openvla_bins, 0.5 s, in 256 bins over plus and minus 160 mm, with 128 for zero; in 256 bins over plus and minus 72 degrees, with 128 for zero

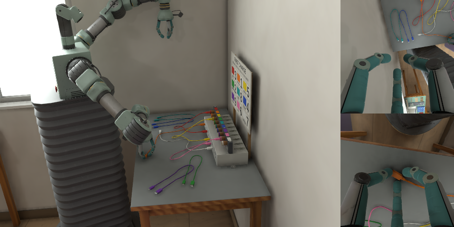R -129 211 1786, 8 90 43, 32 -43 85, 24, tips 0 -19 147, 18 10 147, -17 10 146. L -21 -456 2027, 7 92 39, 37 34 -86, 30, tips 0 23 147, 20 -11 147, -20 -11 147. Camera 902, -7 -92 -39

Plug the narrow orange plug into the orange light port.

128 131 129 128 128 128 0 128 133 126 121 124 125 134 124 125 128 128 128 128 128 128 55 128 128 128 128 128 128 128 128 128
